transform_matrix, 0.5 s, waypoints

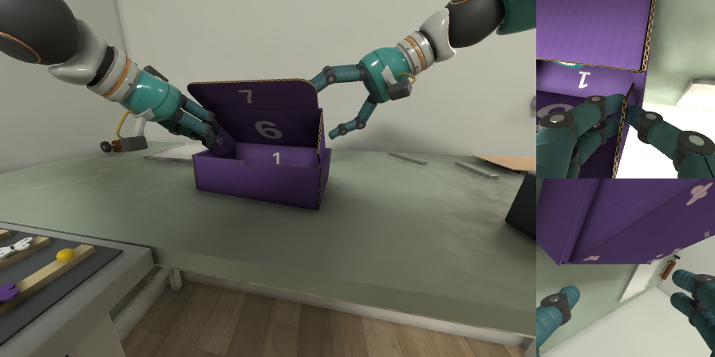R 620 47 936, 7 81 -58, -47 54 69, 84, tips 0 -51 146, 12 50 147, -12 50 147. L 527 254 900, 79 -23 -56, 19 97 -13, 0, tips 0 8 145, 12 -7 146, -12 -7 147. Base. Head 17 21. Camera 186 27 961, 90 27 -35, 29 -96 0
right matrix: -0.878 -0.474 0.070 0.620 -0.228 0.541 0.809 0.047 -0.421 0.695 -0.583 0.936; gripper: 0.084; thumb: 0.000 -0.051 0.146; index: 0.012 0.050 0.147; middle: -0.012 0.050 0.147
left matrix: -0.581 0.192 0.791 0.527 0.003 0.972 -0.234 0.254 -0.814 -0.133 -0.565 0.900; gripper: 0.000; thumb: 0.000 0.008 0.145; index: 0.012 -0.007 0.146; middle: -0.012 -0.007 0.147
base: 0.000 0.000 0.000
head: 0.298 0.358

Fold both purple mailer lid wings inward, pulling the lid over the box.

right matrix: -0.877 -0.477 0.057 0.621 -0.234 0.527 0.817 0.101 -0.419 0.703 -0.574 0.898; thumb: 0.000 -0.051 0.145; index: 0.012 0.050 0.146
left matrix: -0.585 0.190 0.788 0.527 0.001 0.972 -0.234 0.254 -0.811 -0.136 -0.569 0.899; thumb: 0.000 -0.004 0.140; index: 0.012 0.001 0.142; middle: -0.012 0.005 0.142
